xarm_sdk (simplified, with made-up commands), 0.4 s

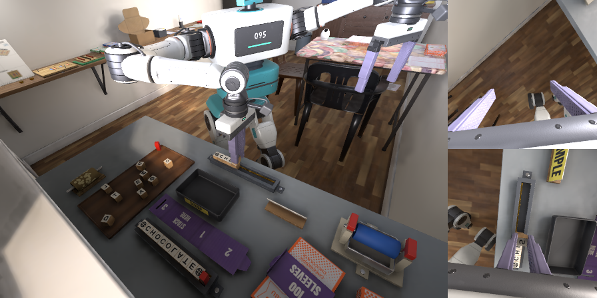R 439 -242 77, -1 -1 -100, 51 -86 0, 23. L 482 230 227, 0 0 -100, 0 -100 0, 128. Camera 873 -435 526, -71 25 -66, 39 92 -8
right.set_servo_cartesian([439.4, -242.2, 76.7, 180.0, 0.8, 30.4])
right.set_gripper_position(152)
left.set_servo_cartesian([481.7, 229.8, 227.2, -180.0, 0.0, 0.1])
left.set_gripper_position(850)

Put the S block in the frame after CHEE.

right.set_servo_cartesian([446.4, -227.6, 71.0, 180.2, 0.1, 31.1])
right.set_gripper_position(99)
left.set_servo_cartesian([481.5, 229.2, 227.8, -180.0, 0.0, 0.1])
